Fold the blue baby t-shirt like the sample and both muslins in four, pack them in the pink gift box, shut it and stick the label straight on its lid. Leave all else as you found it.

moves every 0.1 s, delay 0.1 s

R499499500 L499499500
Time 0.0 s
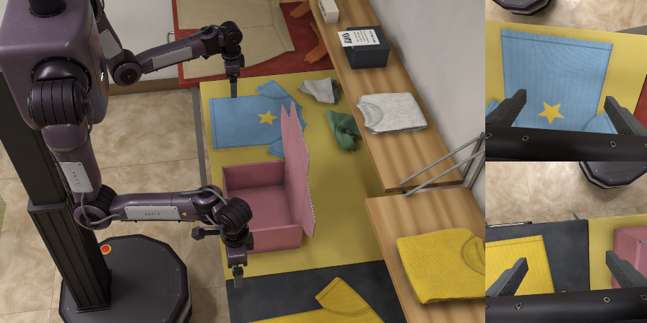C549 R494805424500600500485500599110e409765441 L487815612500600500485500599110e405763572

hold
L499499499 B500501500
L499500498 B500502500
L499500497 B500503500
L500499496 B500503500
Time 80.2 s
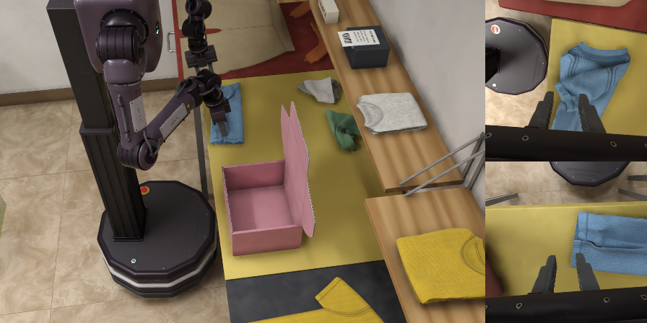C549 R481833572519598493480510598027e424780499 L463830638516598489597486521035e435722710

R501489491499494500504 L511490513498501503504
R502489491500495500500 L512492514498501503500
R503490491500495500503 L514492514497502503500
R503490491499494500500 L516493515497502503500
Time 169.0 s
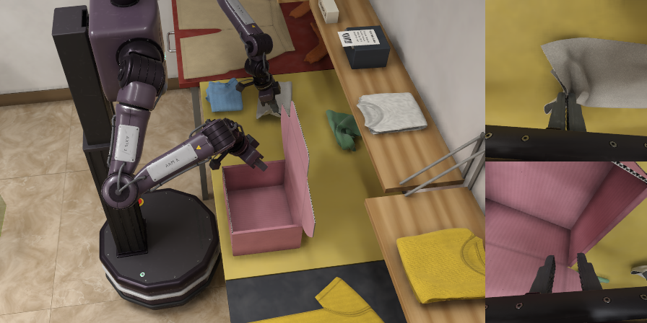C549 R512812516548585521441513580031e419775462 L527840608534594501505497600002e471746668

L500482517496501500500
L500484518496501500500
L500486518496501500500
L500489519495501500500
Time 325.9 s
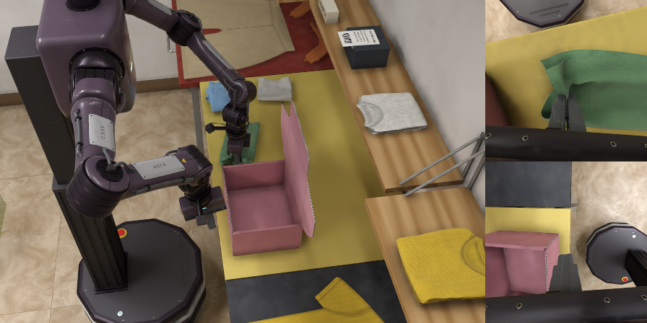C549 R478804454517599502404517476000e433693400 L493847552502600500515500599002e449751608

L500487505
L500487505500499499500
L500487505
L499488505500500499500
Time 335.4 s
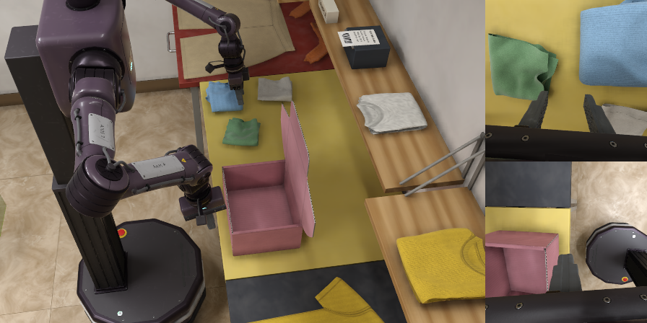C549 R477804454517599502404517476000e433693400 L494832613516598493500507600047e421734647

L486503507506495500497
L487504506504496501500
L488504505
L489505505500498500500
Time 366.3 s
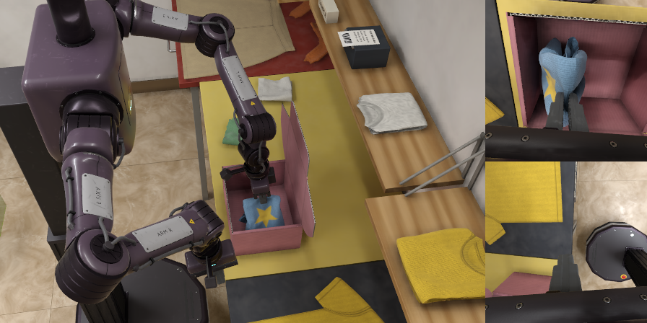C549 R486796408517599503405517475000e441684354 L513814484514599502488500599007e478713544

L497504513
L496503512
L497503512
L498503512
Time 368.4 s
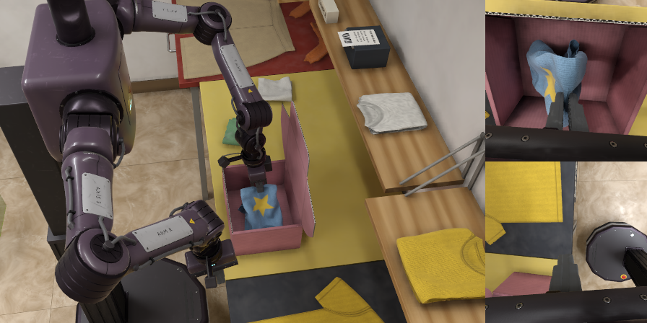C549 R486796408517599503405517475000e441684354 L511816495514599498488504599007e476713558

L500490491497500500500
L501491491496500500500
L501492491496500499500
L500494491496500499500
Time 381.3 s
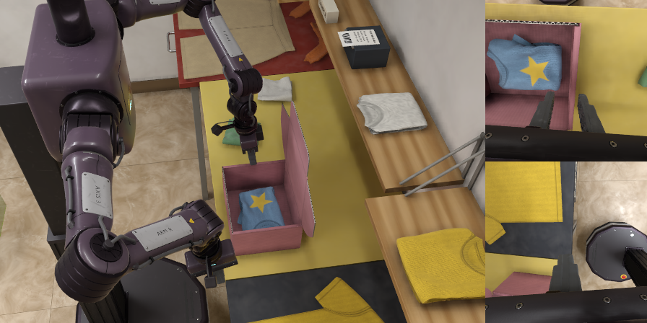C549 R486796408517599502405517475000e441684354 L505813524515599499491503600033e465707582

L493505534501504500500e486494518
L493507535501503500500
L493507535501503500500
L492509534501504500500
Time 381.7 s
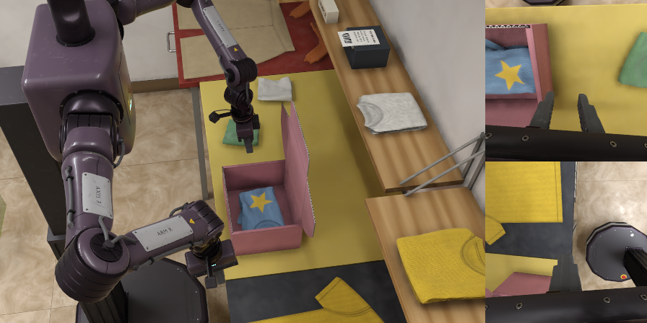C549 R486796408517599503405517475000e441684354 L503815539515599500497501600033e459704590

L492511533501504501500
L494512531500503501500
L495514529500503501500e491500507
L494517528500503501503e493501505
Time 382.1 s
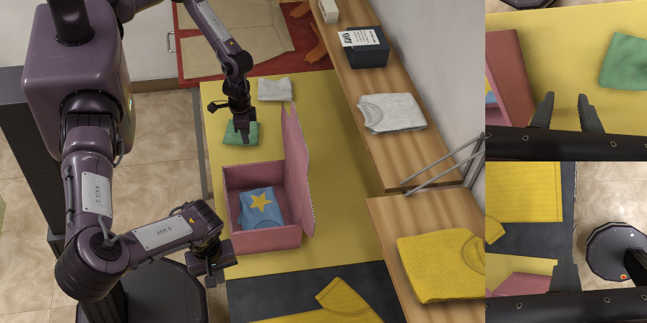C549 R486796408517599502405517475000e441684354 L500820553513599499502500600033e452704596

L494519527500503500500e493504504
L494521527500503500500
L494523526500503501500
L494525525500503501503e494515500
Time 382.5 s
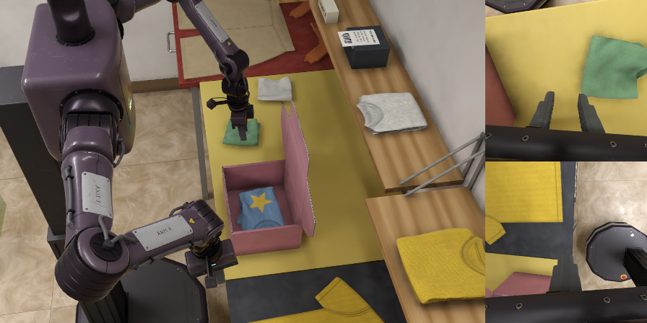C549 R486796408517599502405517475000e441684354 L498829565512599499507500600036e448706598

L495527524500503501500e495518498
L495526522500503501500e500515495
L497515513
L499504504
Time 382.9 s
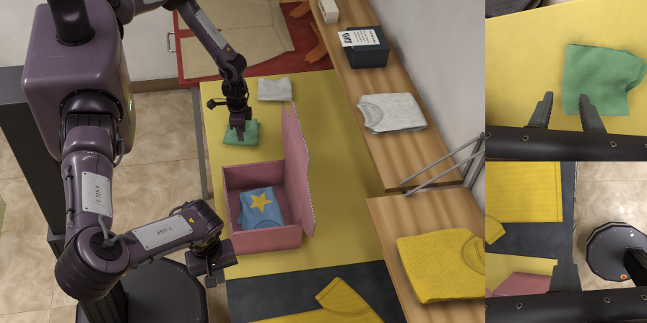C549 R486796408517599502405517475000e441684354 L496841575510599498511501599036e447712598

hold
hold
hold
hold
hold
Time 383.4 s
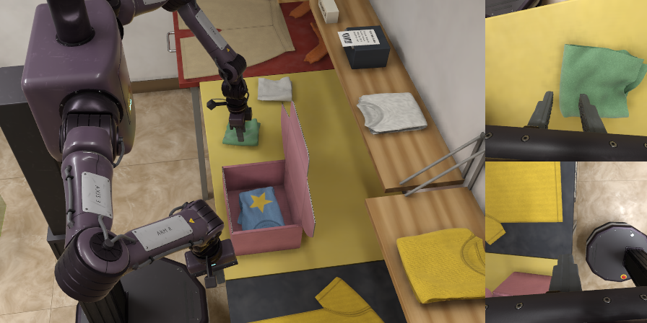C549 R486796408517599502405517475000e441684354 L496841575511599498511500599036e447713597

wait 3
L499503499
L499506499
L499507499
L499506499
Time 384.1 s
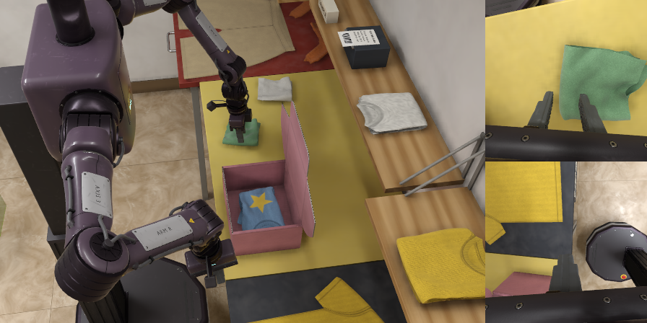C549 R486796408517599502405517475000e441684354 L496843575510599498511500599036e447714597

L498506499501501500500
L498506500
L498507500
L498507499
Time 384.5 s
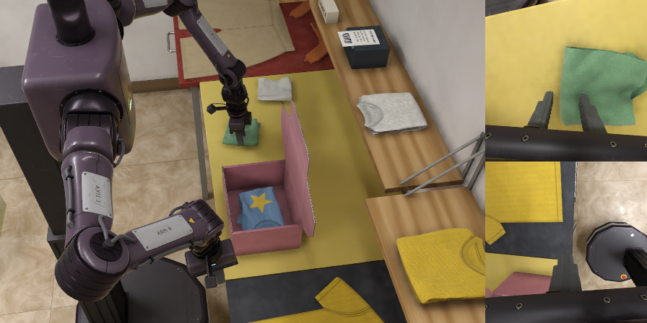C549 R486796408517599502405517475000e441684354 L496846574510599499512500599036e448716595

L499506499
L499506499
L499506500
L498506500
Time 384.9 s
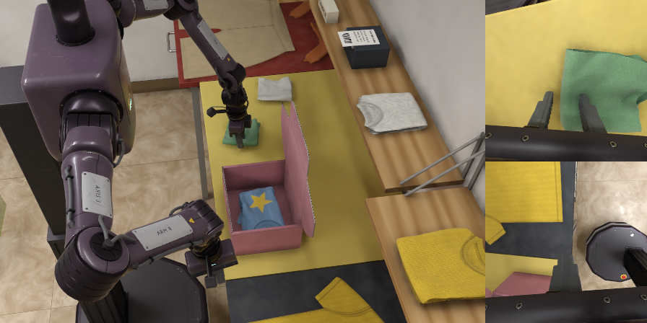C549 R486796408517599502405517475000e441684354 L496849574510599499512500599036e449718594

hold
L499501500
hold
hold
L499499500
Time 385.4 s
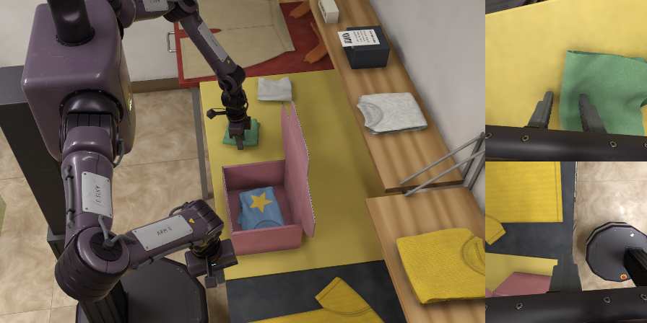C549 R486796408517599502405517475000e441684354 L496851574510599499512500599036e449720593

L499500500
hold
L499500500
L499501500500500500494
L499501501
L500500502500500499489
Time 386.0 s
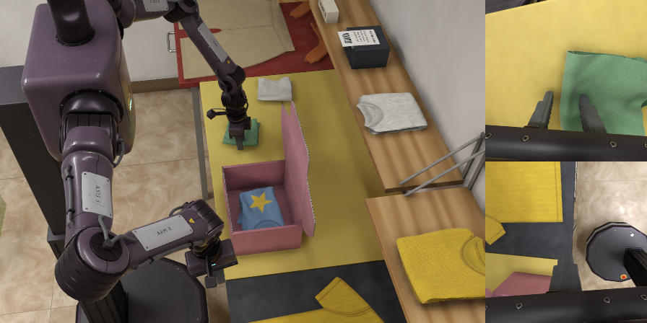C549 R486796408517599502405517475000e441684354 L496851574510599499512500599036e449720593

L500500503
L499500502500500500494
L499501503
L499501503500500500495
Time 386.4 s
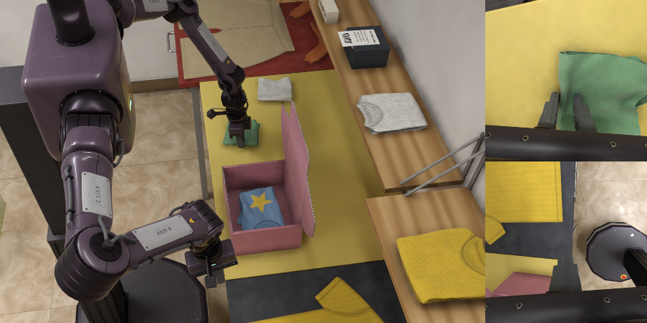C549 R486796408517599502405517475000e441684354 L496851575511599499512499599019e449720593

L499501503
L499502502500500500495
L499502503
L499502502499500500497
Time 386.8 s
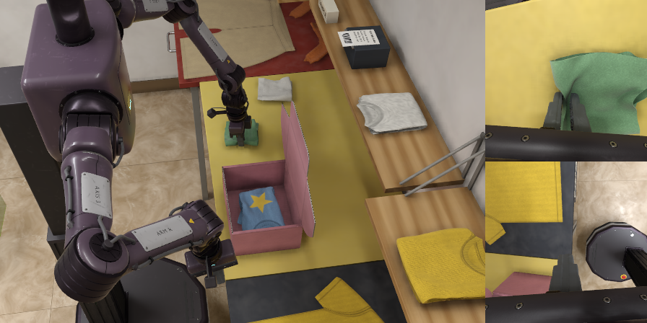C549 R486796408517599502405517475000e441684354 L496851576511599500512499599010e449720593

L499502503
L499502503500500500500
L498502503
L498502503
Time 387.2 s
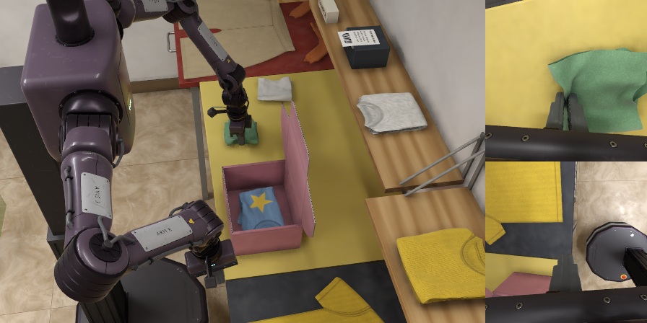C549 R486796408517599502405517475000e441684354 L496851576511599499512500599006e449720593

hold
hold
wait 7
L498501502
L498500503
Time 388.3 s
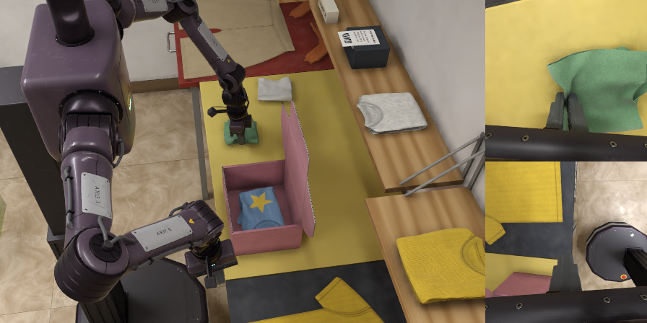C549 R486796408517599503405517475000e441684354 L496851577511599499512500599006e448720593

L499497503
L499493503
L500489503500500500495
L499487504
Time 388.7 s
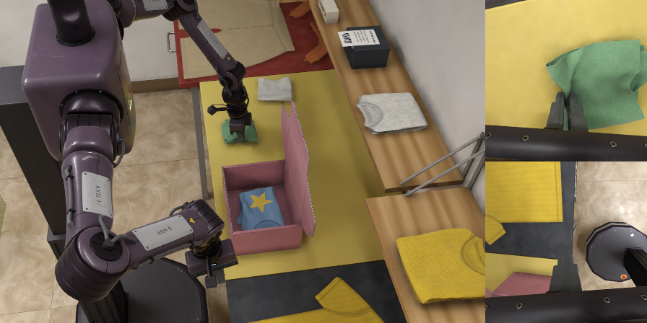C549 R486796408517599502405517475000e441684354 L496849578511599499512500599005e448719594

L499485504
L500483506
L500480507
L499480506
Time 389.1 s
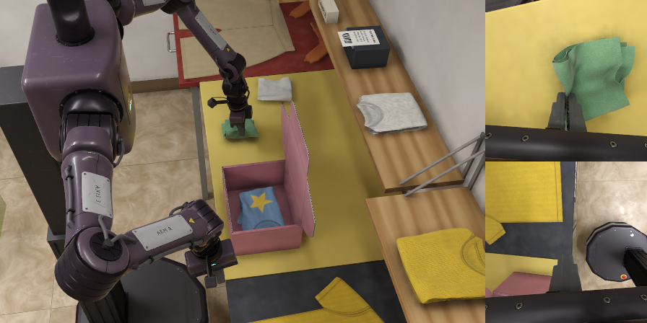C549 R486796408517599502405517475000e441684354 L496843580511599499512500599003e446715597

L499488503
L499496501
hold
hold
hold
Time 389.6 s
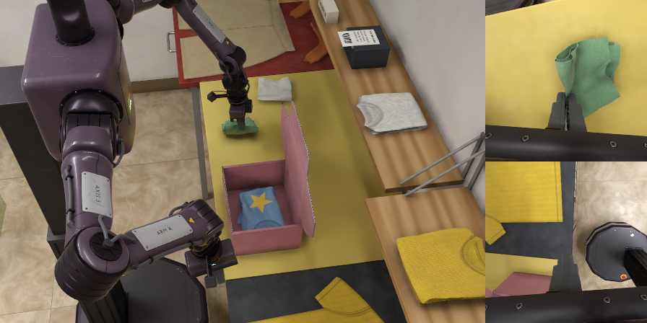C549 R486796408517599502405517475000e441684354 L497838582510599499512500599003e444711600

L499494505
L500488510
L500486511
L499486509e498490504
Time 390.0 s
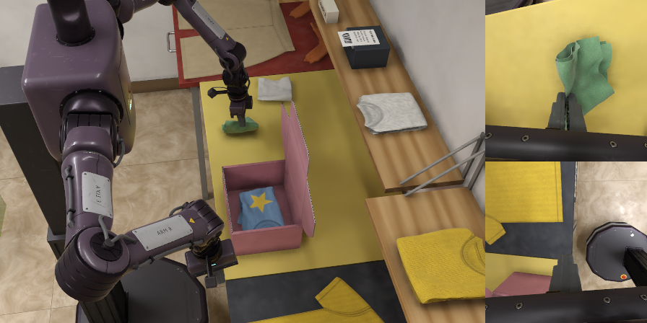C549 R486796408517599502405517475000e441684354 L497835584511599499512500599003e442710601

L499485508
L500485507
L500485505
L499484503499500500500
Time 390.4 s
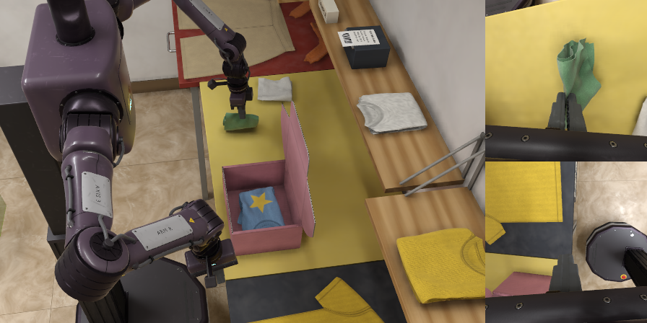C549 R486796408517599502405517475000e441684354 L497829588510599499512500599003e440706603

L500483502499499500500
L499483500500498499500
L499483500500497498500
L500483500
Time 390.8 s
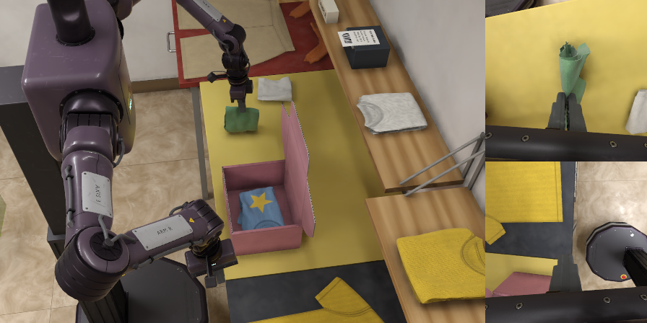C549 R486796408517599502405517475000e441684354 L497822588512599499510500599003e437702606

L500482500500498499500
L499482499500497499500
L499483498500497499500
L500482494500497499500e497492502
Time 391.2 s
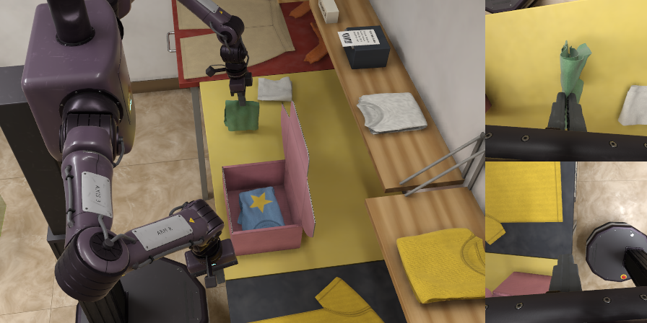C549 R486796408517599502405517475000e441684354 L497814588513599499506500600003e432699608

L500481489500497499500e499493501
L500481485500497499500e501494500
L501482481500497499500
L502482478500497499500
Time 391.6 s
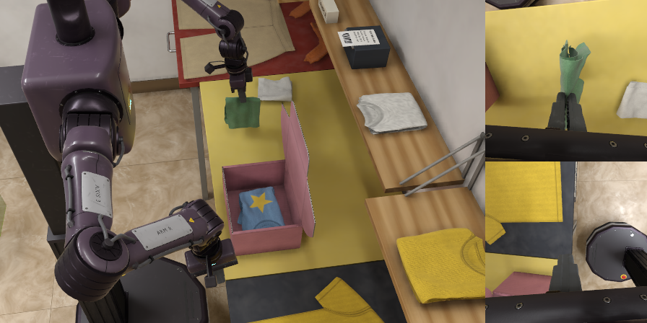C549 R486796408517599502405517475000e441684354 L498806583515599500501500600003e430696609

L502482476500497499500
L502482474500497500500
L502483473500497500500
L502485472500497499500
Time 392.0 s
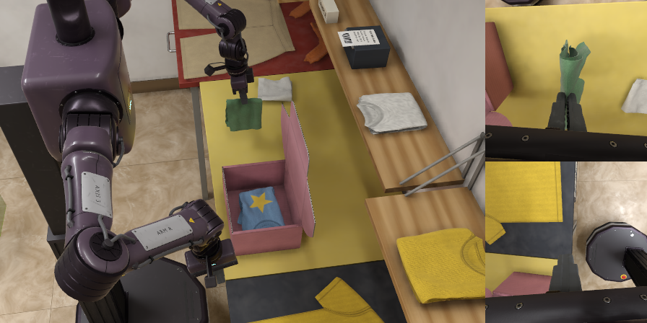C549 R486796408517599502405517475000e441684354 L499799572516599501497500600003e432695608

L503487473500497499500
L503488474500498499500
L503490475499498499500e517495492
L503492476499498500500e518497491
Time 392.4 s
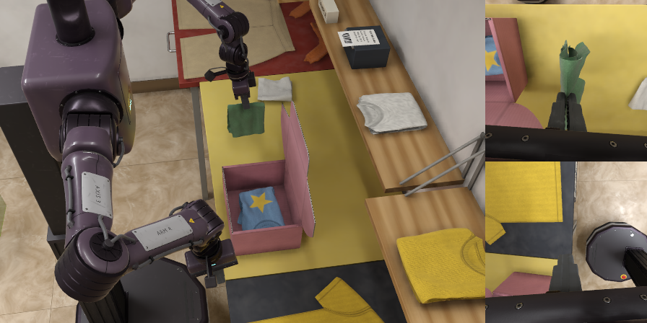C549 R486796408517599502405517475000e441684354 L501793560518598501493500600003e438694606

L503492475e519499490
L502493474500499500500e520500488
L503493473500498500500e522500485
L503494475500498500500e521499485
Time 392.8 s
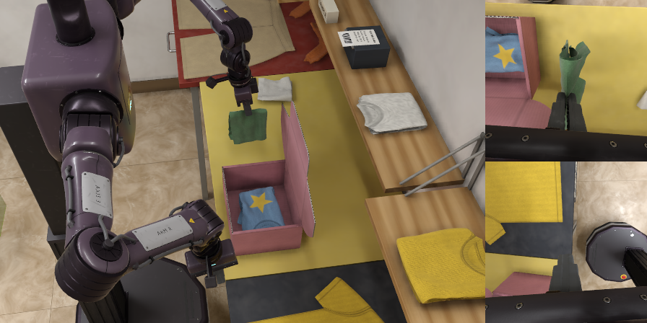C549 R486796408517599502405517475000e441684354 L502790549517598501491500600003e446693602

L502497485e513500490
L500499496
hold
hold
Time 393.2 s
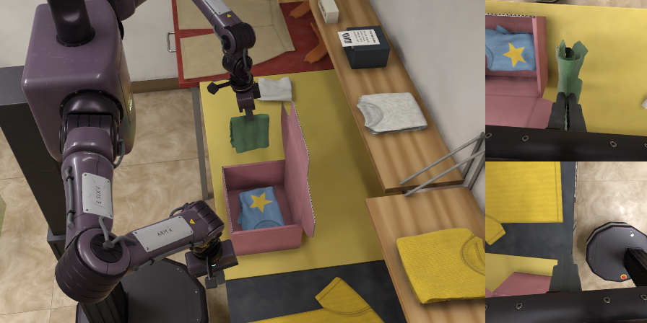C549 R486796408517599503405517475000e441684354 L504789543517599502489500599003e451693598

hold
hold
hold
hold
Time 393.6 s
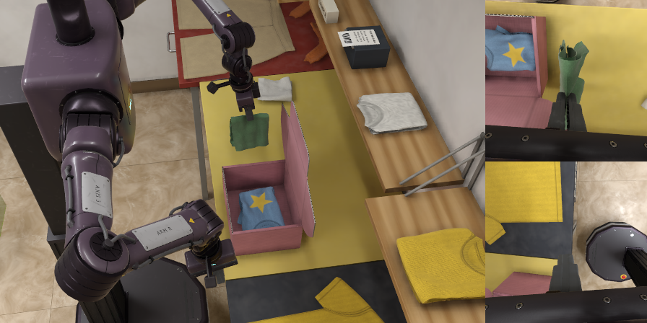C549 R486796408517599502405517475000e441684354 L504789544517598501489500599003e451693598

hold
hold
hold
hold
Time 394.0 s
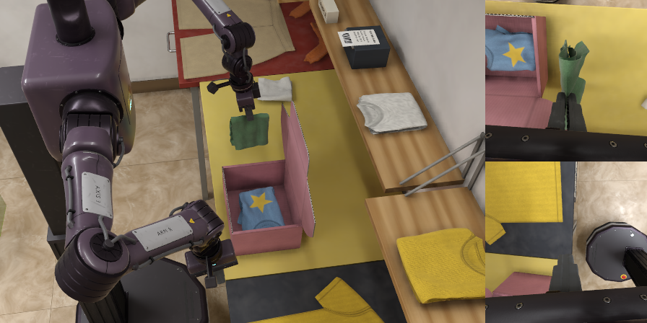C549 R486796408517599502405517475000e441684354 L504789544517599501489500599003e451693598

hold
hold
hold
hold
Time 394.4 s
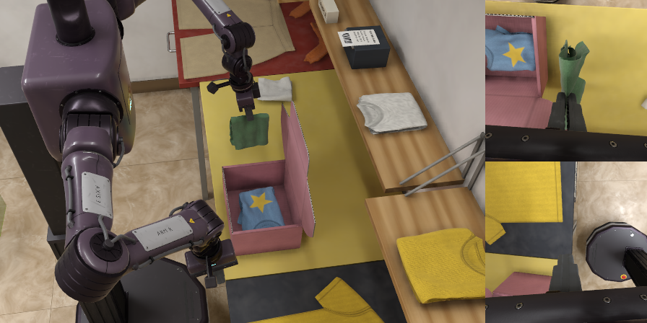C549 R486796408517599502405517475000e441684354 L504789544517599501489500599003e451693598

hold
hold
hold
hold
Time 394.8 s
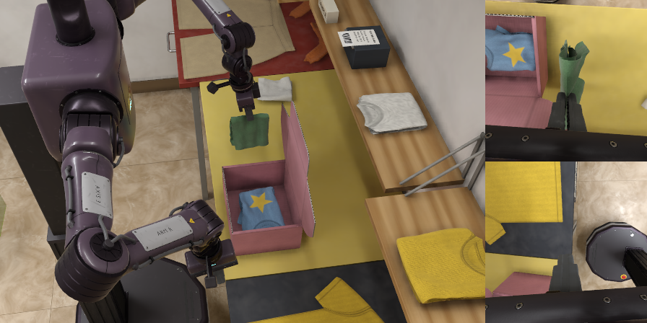C549 R486796408517599502405517475000e441684354 L504789544517599501489500599003e451693598

hold
hold
hold
hold
L501500484498499500500
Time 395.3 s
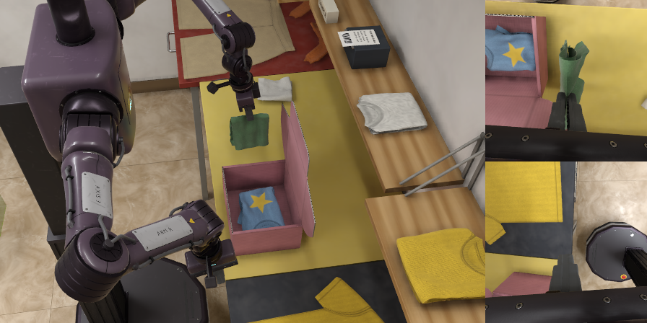C549 R486796408517599502405517475000e441684354 L504789544517599501489500599003e451693598

L504500469497499500500
L505500463496499499500
L505500464495499499500
L504499466495500500500e517503482
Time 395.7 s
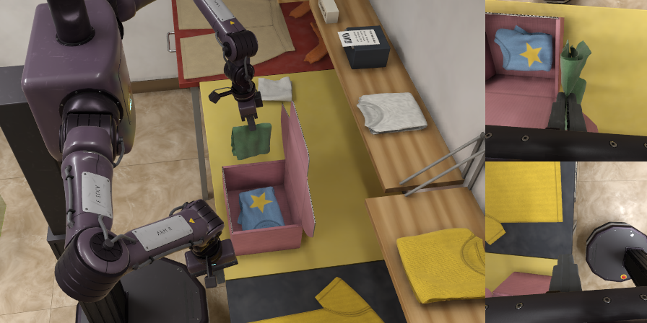C549 R486796408517599502405517475000e441684354 L506789531518598497488505599003e457695593

L503500467495500500500e517502481
L504500468495499499500
L504501469495499499500
L504501470495499500500
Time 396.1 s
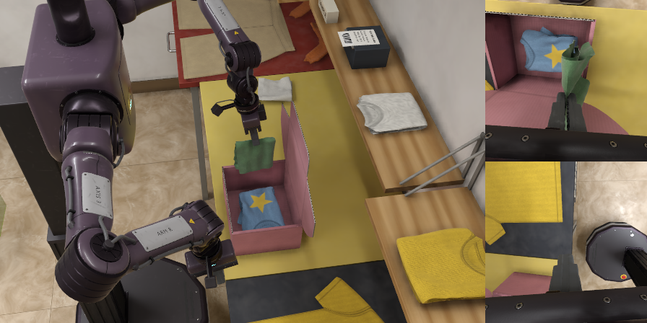C549 R486796408517599502405517475000e441684354 L508790516518598490487512598003e464696586

L504501470495499500500
L503502470494499499500
L504504471492500498500
L504507471490500499500e504510491
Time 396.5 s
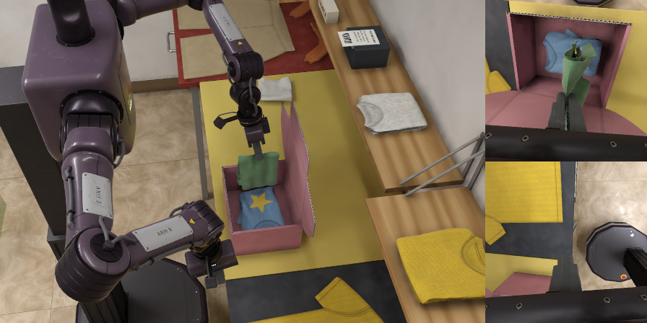C549 R486796408517599503405517475000e441684354 L510791502519597483486520597003e468700580

L504509472490500499500
L504511472490500499500
L504512472490500499500
L503514475491499499500
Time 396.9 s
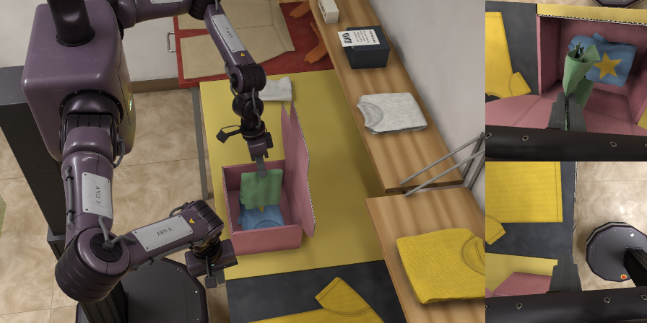C549 R486796408517599502405517475000e441684354 L513796490520593469486534593003e469706576

L503514477491499498500
L503514481490500498500
L502513485490500499500e497513497
L501513488492500499500
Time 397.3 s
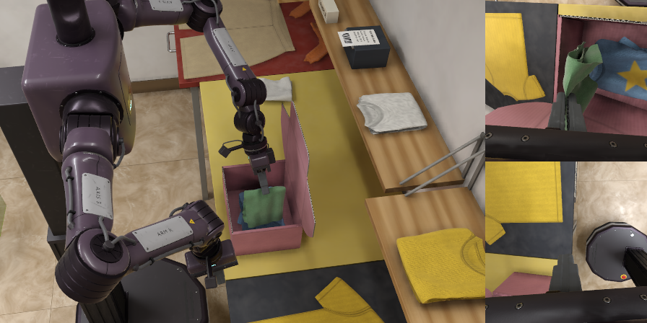C549 R486796408517599503405517475000e441684354 L515802480521587456486547587003e469713573

L501513489493500499500
L501515490494500499500
L501515491494500499500
L500514493494500499500
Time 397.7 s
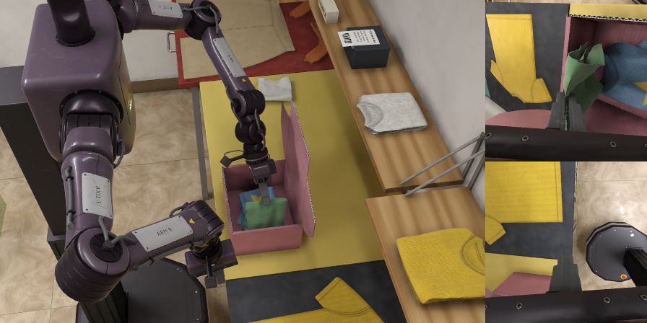C549 R486796408517599503405517475000e441684354 L516809474522582448487556582003e467719572

L499514494494501500500
L499513496494501500500
L499511498494500499500
L499509502496500499500
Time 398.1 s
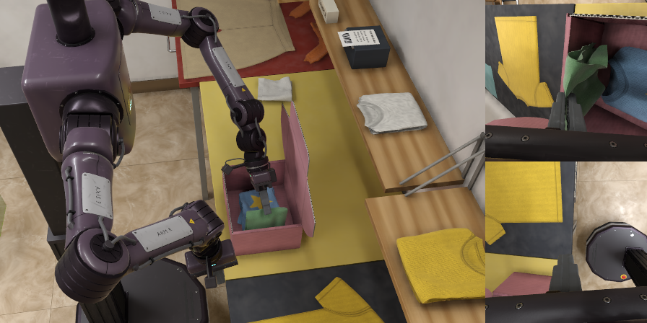C549 R486796408517599502405517475000e441684354 L516815472522577441488563577003e465725570

L499507505498500500500
L498506508498500500500e499500502
L497506511
L497505512498500499500
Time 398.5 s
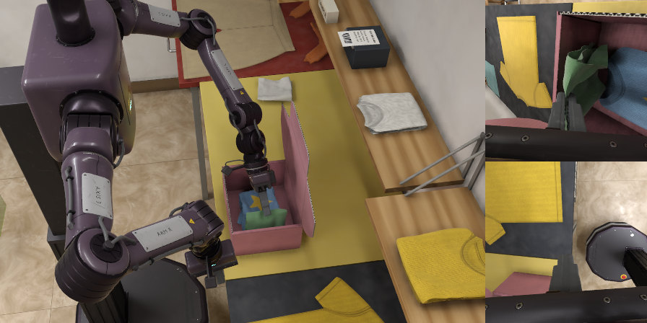C549 R486796408517599503405517475000e441684354 L516819474522575438488565575003e464727571

L496505512
L497505512499500500500
L497504512
L497504512
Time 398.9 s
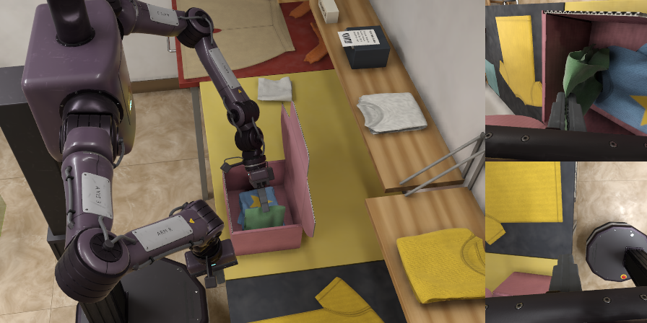C549 R486796408517599503405517475000e441684354 L515821479523574436488567573003e462727574

L497504512
L497503513500501501500
L497503514
L497502513
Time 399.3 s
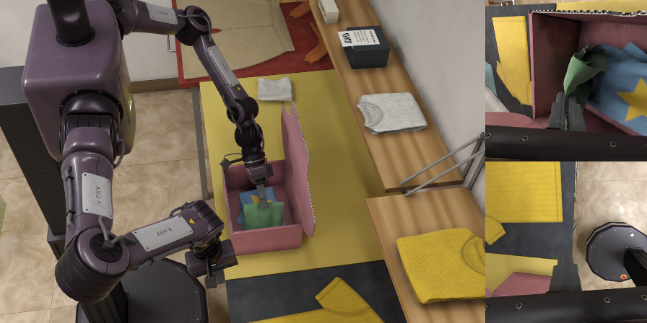C549 R486796408517599503405517475000e441684354 L514823484521574436488567574003e460727576

L496502512
L497501508
hold
L499499501
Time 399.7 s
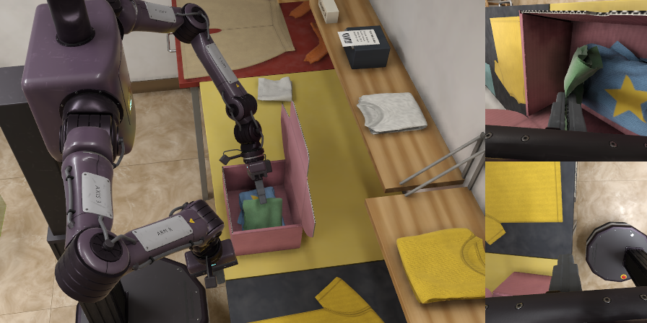C549 R486796408517599502405517475000e441684354 L513824488521574436488567574003e458727579

hold
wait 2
L499499502
hold
hold
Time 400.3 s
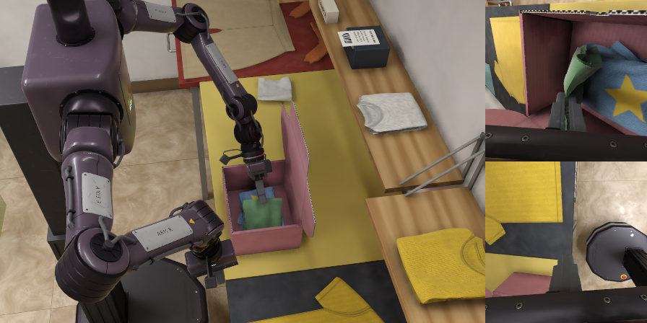C549 R486796408517599502405517475000e441684354 L514824488521574436488567574003e458727579

hold
hold
L498501506502500501500
L498503511505500501500e505493499
L498504513507500501500
